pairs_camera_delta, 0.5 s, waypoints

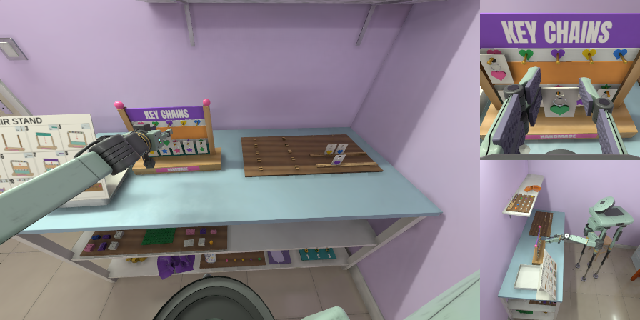R -286 -101 582, -6 -36 93, 100 -4 4, 45. Base. Head -21 42. Camera 551, 0 -75 -66

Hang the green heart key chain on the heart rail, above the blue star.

position x=-64 y=-30 z=+40 rotation rx=-0.1 ry=-0.3 rz=-0.2 grip=-3 | base forward=+0 left=+0 turn_left=+0.0 | head pan=+0.1 tilt=+0.0
